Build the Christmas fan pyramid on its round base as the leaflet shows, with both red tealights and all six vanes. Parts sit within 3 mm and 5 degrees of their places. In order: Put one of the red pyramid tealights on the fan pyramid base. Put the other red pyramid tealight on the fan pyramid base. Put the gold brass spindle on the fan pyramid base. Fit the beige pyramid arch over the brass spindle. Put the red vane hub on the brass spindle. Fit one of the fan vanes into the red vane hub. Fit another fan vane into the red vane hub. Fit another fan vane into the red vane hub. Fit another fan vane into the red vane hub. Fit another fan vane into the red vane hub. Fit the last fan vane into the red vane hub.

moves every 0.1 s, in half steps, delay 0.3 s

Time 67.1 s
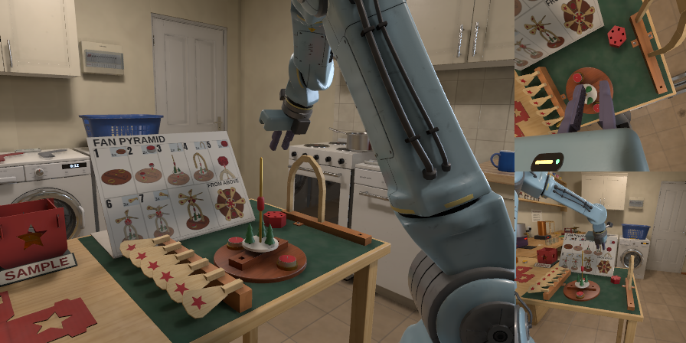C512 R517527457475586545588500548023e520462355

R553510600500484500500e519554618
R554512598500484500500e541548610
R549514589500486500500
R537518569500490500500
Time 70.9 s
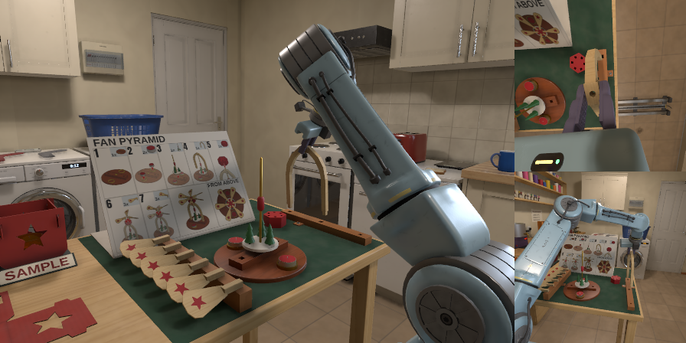C512 R534533493469588535561490578017e523482398

R410480400490416478500
R411484394482414486500
R414488389474416497500
R426490381468420508500
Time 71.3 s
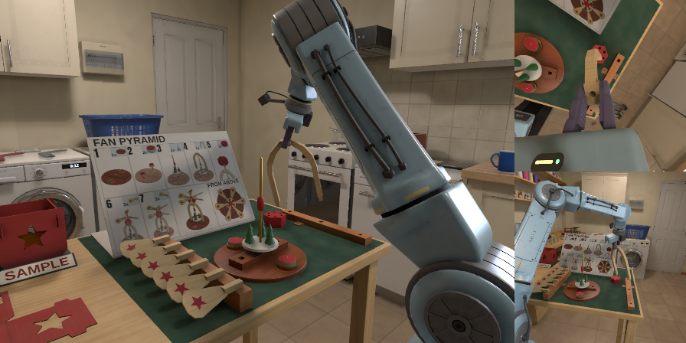C512 R517527476474594524505477597017e520473383

R445494379462428517500
R476502387464444519500
R508510408470464518500
R525510436481480513500
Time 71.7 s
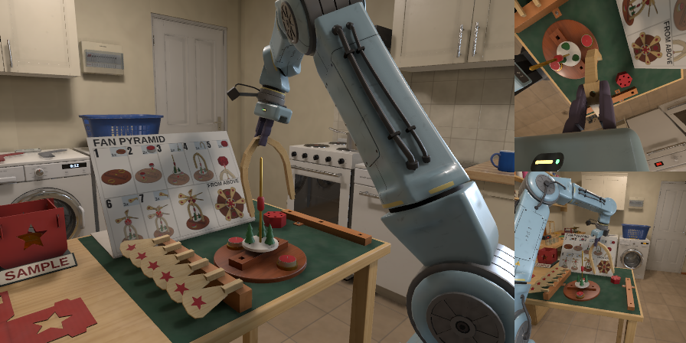C512 R499524452472596491446492584017e523468376

R527510465491492504500
R518508483
hold
R502500500
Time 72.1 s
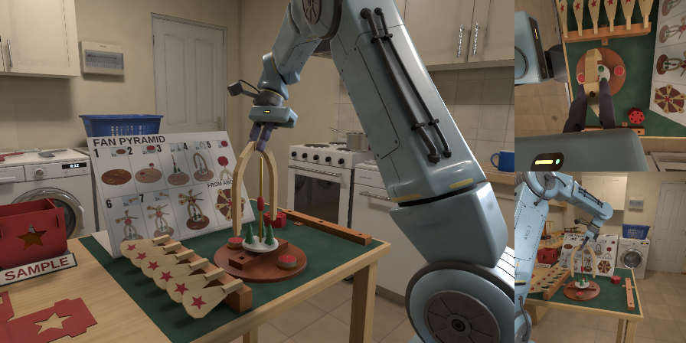C512 R499525432468587462423499564017e530463372

hold
hold
hold
hold
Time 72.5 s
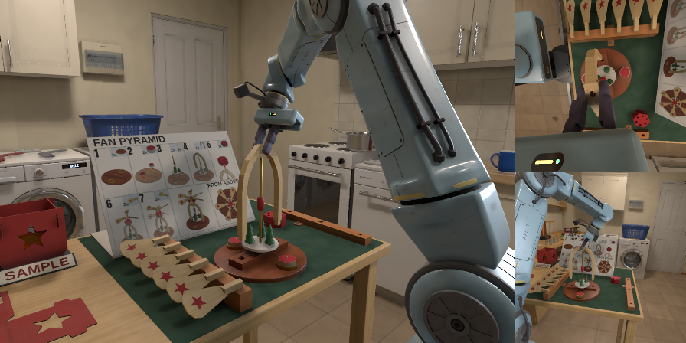C512 R501526430468586461423500564017e531463372

R500506502
R501516504
R501524504
R500528500
R498530500
R498530502e484508507
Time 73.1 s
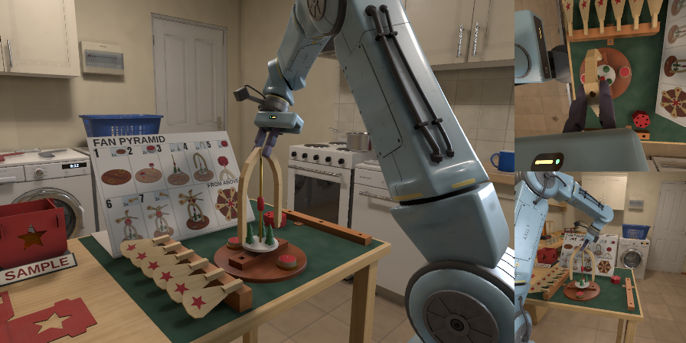C512 R501529431468586461423500564017e530464373

R500524502e485508505
R498516500
R500514498
R500516500
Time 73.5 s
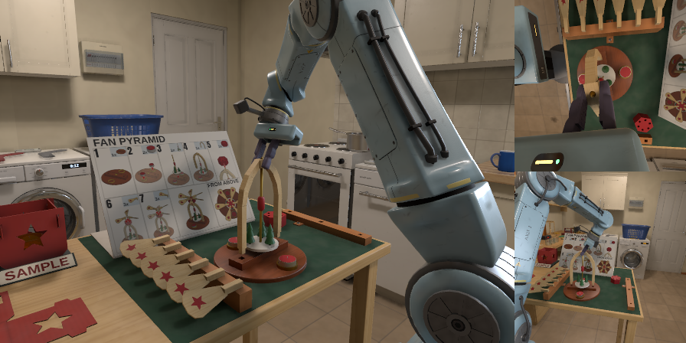C512 R500535431468586461423500564017e528465374

R500516500
R500516500
R500510500
hold
